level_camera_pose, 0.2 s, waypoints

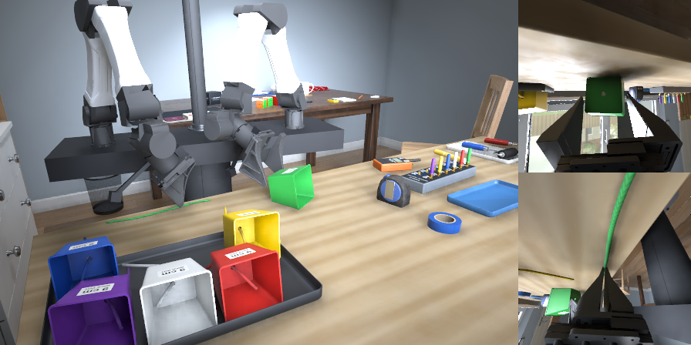R -205 350 774, 47 83 30, -54 0 84, 2. L 26 320 836, 66 50 -56, 61 7 79, 75. Camera 364, -1 34 94, 100 3 0
R449588444547583530446500584002 L506580459566550444561507579075

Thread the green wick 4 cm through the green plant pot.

R449588444547583530445500584000 L502579461565554447560507580070
